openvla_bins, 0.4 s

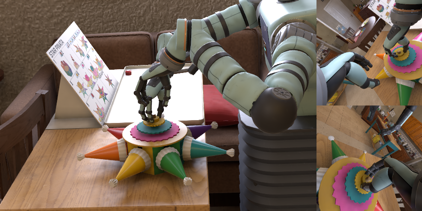R -10 31 1460, 5 92 38, -69 31 -66, 22, tips 12 21 104, 18 54 105, 3 56 106. L -7 -9 1324, 6 92 38, 95 6 -31, 36, tips 13 -15 105, 18 -64 105, 3 -64 105. Base. Camera 716, -7 -92 -38

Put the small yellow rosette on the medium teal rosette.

129 127 127 128 128 128 82 127 117 131 128 135 130 128 134 129 128 128 128 128 128 128 115 128 128 128 128 128 128 128 128 128 128 128 128
